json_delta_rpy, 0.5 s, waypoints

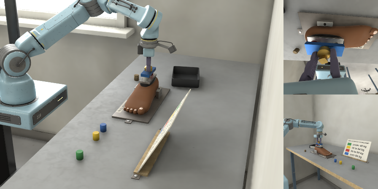R 614 82 134, 0 0 -100, 28 -96 0, 31. Camera 1025 -1303 667, -27 87 -41, 95 31 2

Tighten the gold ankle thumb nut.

{"arm": {"position": {"x": 0.0, "y": -1.8, "z": 14.2}, "rotation": {"roll": 0.0, "pitch": 0.1, "yaw": -0.1}, "grip": 0.60}}
